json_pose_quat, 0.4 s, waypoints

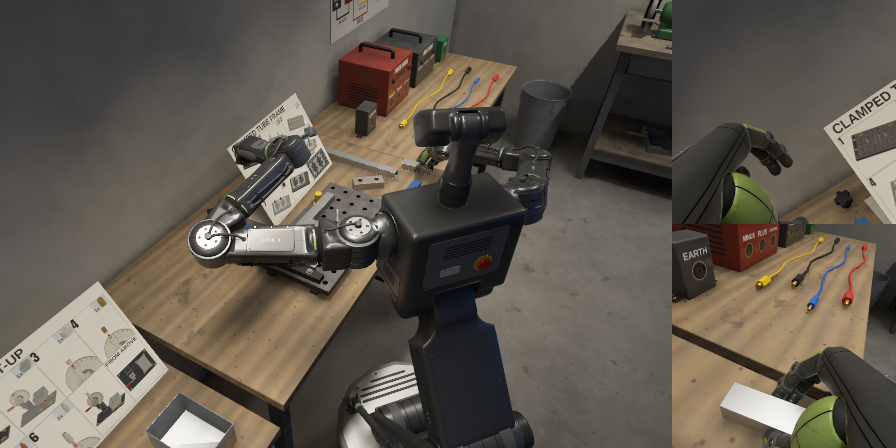R 655 -282 845, 32 36 -87, 74 -67 0, 24, tips 15 26 124, 23 65 125, 6 65 125, -10 40 63, -21 39 57. L 439 372 1130, 44 17 -88, -70 -55 -45, 50, tips 15 -14 124, 24 -79 125, 6 -79 125, -10 -40 66, -22 -39 60. Base. Camera -706 538 1892, 71 -26 -65, -33 -94 1
{"right": {"position": [0.655, -0.282, 0.845], "rotation": [0.102, -0.884, -0.394, -0.229], "gripper": 0.024, "thumb": [0.015, 0.026, 0.124], "index": [0.023, 0.065, 0.125], "middle": [0.006, 0.065, 0.125], "ring": [-0.010, 0.040, 0.063], "little": [-0.021, 0.039, 0.057]}, "left": {"position": [0.439, 0.372, 1.130], "rotation": [0.179, -0.866, 0.439, -0.161], "gripper": 0.050, "thumb": [0.015, -0.014, 0.124], "index": [0.024, -0.079, 0.125], "middle": [0.006, -0.079, 0.125], "ring": [-0.010, -0.040, 0.066], "little": [-0.022, -0.039, 0.060]}, "base": [0.000, 0.000, 0.000]}

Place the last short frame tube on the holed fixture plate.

{"right": {"position": [0.655, -0.281, 0.852], "rotation": [0.098, -0.883, -0.400, -0.227], "gripper": 0.009, "thumb": [0.019, 0.063, 0.108], "index": [0.021, 0.046, 0.119], "middle": [0.006, 0.048, 0.117], "ring": [-0.010, 0.040, 0.059], "little": [-0.020, 0.040, 0.054]}, "left": {"gripper": 0.051, "index": [0.024, -0.080, 0.125], "middle": [0.006, -0.080, 0.125], "little": [-0.021, -0.039, 0.060]}, "base": [0.000, 0.001, -0.001]}
